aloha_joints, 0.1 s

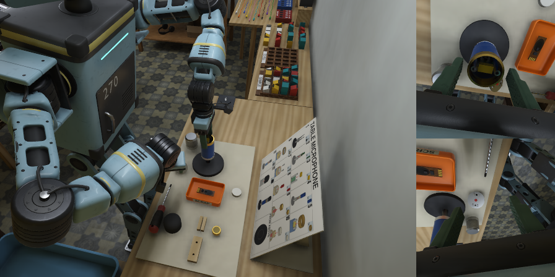R joints 94 56 -107 126 -89 58 -47, 304 -167 162, -17 36 -92, -93 -37 3, 70. L joints 115 6 -126 103 -88 54 93, 391 11 161, 7 -1 -100, 0 -100 1, 66. Torso joints 501. Base. Camera 582 -687 889, -18 68 -71, 97 24 -2
[2.016, 0.106, -2.196, 1.800, -1.529, 0.938, 1.623, 0.60, 1.639, 0.981, -1.865, 2.192, -1.548, 1.007, -0.820, 0.63, 0.501, 0.000, 0.000, 0.000]

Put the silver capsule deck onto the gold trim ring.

[2.045, 0.110, -2.190, 1.814, -1.499, 0.942, 1.614, 0.60, 1.638, 0.982, -1.865, 2.192, -1.549, 1.007, -0.820, 0.63, 0.501, 0.000, 0.000, 0.000]
